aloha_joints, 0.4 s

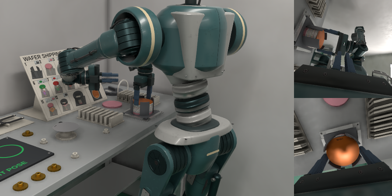R joints 71 35 -94 112 67 -82 -121, 389 -104 72, 6 0 -100, 35 -94 2, 99. L joints 67 14 -94 40 -10 96 -23, 463 -2 173, -57 -82 1, 1 0 100, 12. Torso joints 486. Base. Camera -782 848 533, 74 -61 -29, -63 -77 4
[1.170, 0.242, -1.636, 0.704, -0.173, 1.672, -0.393, 0.11, 1.245, 0.616, -1.637, 1.957, 1.170, -1.425, -2.116, 0.90, 0.486, 0.000, 0.000, 0.000]

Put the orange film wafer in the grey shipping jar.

[1.170, 0.243, -1.636, 0.705, -0.173, 1.671, -0.393, 0.11, 1.242, 0.615, -1.639, 1.955, 1.166, -1.421, -2.115, 1.00, 0.485, 0.000, 0.000, 0.000]
